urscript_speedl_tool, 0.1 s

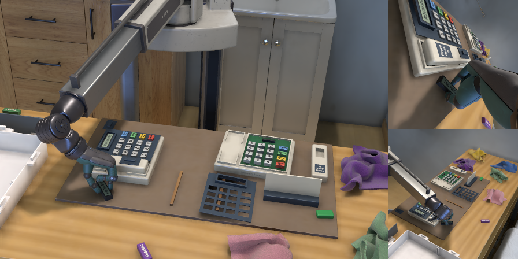R -220 997 1239, 11 97 -23, 90 0 44, 5, tips 15 31 122, 15 66 122, 7 36 87, -8 32 78, -18 32 70. Base. Camera 1025, 2 54 84, 100 -3 0

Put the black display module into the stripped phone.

speedl(in_tool([0.000, 0.000, 0.000, 0.00, 0.00, 0.00]), a=5)
rq_move(255)
set_thumb([0.010, 0.035, -0.017])
set_index([0.009, -0.056, -0.008])
set_middle([0.000, -0.013, -0.025])
set_ring([0.000, -0.009, -0.027])
set_little([0.005, 0.004, -0.019])
set_base([0.000, 0.000, 0.00])
